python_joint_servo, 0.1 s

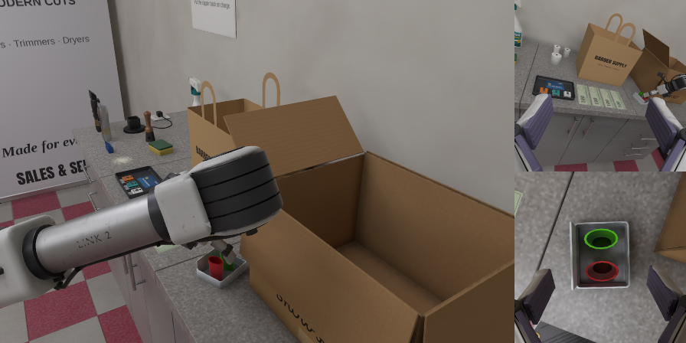R joints 164 67 137 -118 -57 88, 443 -444 78, 44 -17 -88, -38 -92 -1, 96. L joints 167 49 111 52 -46 81, 545 279 366, 48 -87 -11, -80 -48 36, 96. Torso joints 637. Camera -281 -725 648, 88 22 -43, 24 -97 0
right.servo_j([2.869, 1.163, 2.386, -2.057, -0.993, 1.538])
right.gripper.move(0.096)
left.servo_j([2.914, 0.853, 1.931, 0.913, -0.809, 1.416])
left.gripper.move(0.096)
torso.move(0.637)

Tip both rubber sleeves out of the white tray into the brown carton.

right.servo_j([2.856, 1.176, 2.388, -2.089, -1.005, 1.552])
left.servo_j([2.915, 0.854, 1.933, 0.913, -0.807, 1.416])
